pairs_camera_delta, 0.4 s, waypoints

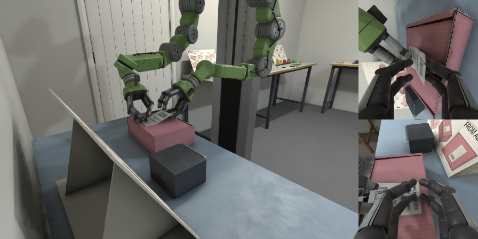R -135 -10 772, 36 87 -32, -87 19 -46, 4, tips 18 -10 147, 18 10 146, -18 10 147, -18 -11 147. L -56 -39 825, -67 71 -22, 49 64 59, 23, tips 18 20 147, 18 -19 146, -18 -19 146, -18 23 148. Base. Camera 1169, -2 -93 -36

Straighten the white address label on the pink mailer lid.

R: position x=+0 y=+7 z=+4 rotation rx=+0.2 ry=-0.1 rz=+0.0 grip=+1 thumb thumb_x=+0 thumb_y=+0 thumb_z=-1 index index_x=+0 index_y=+0 index_z=+0 middle middle_x=+0 middle_y=+6 middle_z=+2 ring ring_x=+0 ring_y=+3 ring_z=+0 | L: position x=+8 y=-3 z=+6 rotation rx=+0.3 ry=+0.2 rz=-0.2 grip=-2 thumb thumb_x=+1 thumb_y=-4 thumb_z=-2 index index_x=+0 index_y=+0 index_z=+0 middle middle_x=+0 middle_y=+0 middle_z=+0 ring ring_x=+0 ring_y=-3 ring_z=-1 | base forward=+0 left=+0 turn_left=+0.0
